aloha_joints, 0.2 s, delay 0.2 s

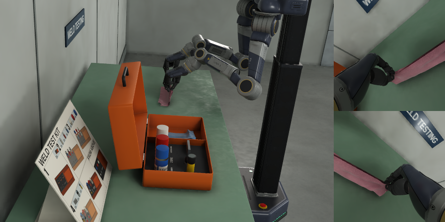R joints -26 3 7 106 -15 -64 20, 487 -105 87, 17 0 -99, 99 0 17, 0, tips 14 43 124, 23 53 126, 2 49 124, -10 43 56, -22 42 51. L joints 60 30 -98 107 -4 -68 49, 487 124 86, 17 0 -98, -98 0 -17, 0, tips 15 -37 125, 23 -49 125, 8 -49 125, -10 -43 56, -22 -42 51. Torso joints 636. Base. Camera 555 2125 837, -3 -92 -40, -100 0 7
[1.049, 0.523, -1.707, 1.865, -0.068, -1.179, 0.856, 0.00, 0.015, -0.037, 0.125, 0.023, -0.049, 0.125, 0.008, -0.049, 0.125, -0.010, -0.043, 0.056, -0.022, -0.042, 0.051, -0.455, 0.054, 0.126, 1.848, -0.269, -1.122, 0.342, 0.00, 0.014, 0.043, 0.124, 0.023, 0.053, 0.126, 0.002, 0.049, 0.124, -0.010, 0.043, 0.056, -0.022, 0.042, 0.051, 0.636, 0.000, 0.000, 0.000]

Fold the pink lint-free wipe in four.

[1.358, 0.505, -2.109, 1.892, -0.308, -1.047, 1.024, 0.00, 0.018, -0.066, 0.112, 0.020, -0.035, 0.119, 0.004, -0.036, 0.117, -0.010, -0.043, 0.056, -0.021, -0.042, 0.051, -0.490, -0.145, 0.081, 1.875, -0.391, -0.916, 0.519, 0.00, 0.018, 0.068, 0.112, 0.020, 0.037, 0.120, 0.005, 0.040, 0.118, -0.011, 0.043, 0.056, -0.021, 0.041, 0.052, 0.636, 0.000, 0.000, 0.000]
